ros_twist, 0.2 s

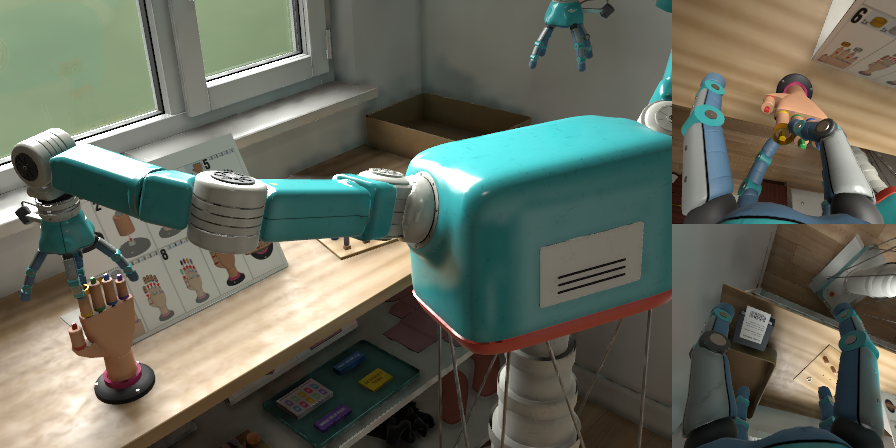R 437 -324 328, 0 0 -100, 0 100 0, 126, tips 0 -73 123, 72 0 123, 0 72 123, -72 0 123. L 133 750 210, 0 -1 -100, 99 -10 0, 19, tips 0 15 123, 80 0 120, 0 -17 123, -79 0 120. Base. Camera -936 692 797, 84 -28 -46, -35 -93 -7

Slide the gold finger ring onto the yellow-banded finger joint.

right_twist: {linear: {x: 0.000, y: 0.000, z: 0.000}, angular: {x: 0.00, y: 0.00, z: 0.00}}
right_gripper: {position: 0.126}
right_thumb: {thumb_x: 0.000, thumb_y: 0.000, thumb_z: 0.000}
right_index: {index_x: 0.000, index_y: 0.000, index_z: 0.000}
right_middle: {middle_x: 0.000, middle_y: 0.000, middle_z: 0.000}
right_ring: {ring_x: 0.000, ring_y: 0.000, ring_z: 0.000}
left_twist: {linear: {x: 0.000, y: 0.001, z: -0.009}, angular: {x: 0.00, y: 0.00, z: 0.00}}
left_gripper: {position: 0.004}
left_thumb: {thumb_x: 0.000, thumb_y: 0.000, thumb_z: 0.000}
left_index: {index_x: 0.000, index_y: 0.000, index_z: 0.000}
left_middle: {middle_x: 0.000, middle_y: 0.000, middle_z: 0.000}
left_ring: {ring_x: 0.000, ring_y: 0.000, ring_z: 0.000}
cmd_vel: {linear: {x: 0.000, y: 0.000}, angular: {z: 0.00}}
